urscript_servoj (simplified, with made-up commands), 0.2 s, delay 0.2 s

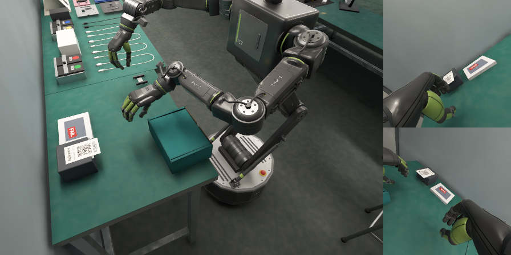R joints 81 59 -73 102 -107 65 -144, 549 -252 185, -3 14 -99, 98 18 0, 14, tips 15 33 125, 21 61 125, 4 61 125, -12 62 122, -27 64 109. L joints 74 20 -85 97 15 -78 82, 599 0 134, 40 0 -92, -92 3 -40, 38, tips 15 -20 124, 21 -74 125, 4 -73 125, -13 -74 121, -27 -76 110. Torso joints 399. Base. Camera 702 619 727, -33 -58 -75, -88 47 1
right: servoj([1.4078, 1.0295, -1.2742, 1.7778, -1.8749, 1.1282, -2.5117])
right: rq_move(218)
right: set_thumb([0.015, 0.033, 0.125])
right: set_index([0.021, 0.061, 0.125])
right: set_middle([0.004, 0.061, 0.125])
right: set_ring([-0.012, 0.062, 0.122])
right: set_little([-0.027, 0.064, 0.109])
left: servoj([1.2848, 0.3425, -1.4846, 1.6977, 0.2560, -1.3588, 1.4258])
left: rq_move(153)
left: set_thumb([0.015, -0.020, 0.124])
left: set_index([0.021, -0.074, 0.125])
left: set_middle([0.004, -0.073, 0.125])
left: set_ring([-0.013, -0.074, 0.121])
left: set_little([-0.027, -0.076, 0.110])
set_torso([0.399])
set_base([0.000, 0.000, 0.0000])

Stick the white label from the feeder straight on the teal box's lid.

right: servoj([1.4037, 1.0307, -1.2743, 1.7648, -1.8681, 1.1209, -2.5262])
right: set_thumb([0.015, 0.032, 0.124])
right: set_index([0.021, 0.062, 0.125])
left: servoj([1.2849, 0.3308, -1.4858, 1.6818, 0.2571, -1.3556, 1.4231])
left: rq_move(154)
left: set_middle([0.004, -0.074, 0.125])
left: set_ring([-0.013, -0.075, 0.121])
set_base([-0.001, 0.001, 0.0003])
